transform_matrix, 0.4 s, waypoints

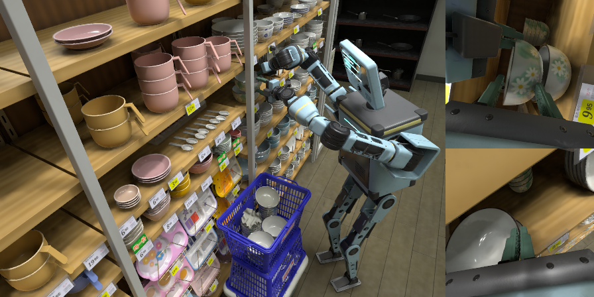R 456 -412 1441, 35 -73 -59, -93 -35 -11, 5. L 492 -326 1417, 43 -90 1, 2 0 -100, 57. Camera 961 1104 2113, -14 -80 -59, -97 22 -7
right matrix: 0.129 -0.929 0.347 0.456 -0.586 -0.354 -0.729 -0.412 0.800 -0.109 -0.589 1.441; gripper: 0.005
left matrix: -0.900 0.020 0.435 0.492 -0.435 0.001 -0.900 -0.326 -0.019 -1.000 0.008 1.417; gripper: 0.057

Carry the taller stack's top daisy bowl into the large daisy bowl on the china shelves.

right matrix: 0.129 -0.926 0.354 0.456 -0.586 -0.359 -0.726 -0.411 0.800 -0.114 -0.589 1.442; gripper: 0.000
left matrix: -0.902 0.025 0.430 0.494 -0.430 -0.003 -0.903 -0.327 -0.021 -1.000 0.013 1.416; gripper: 0.054
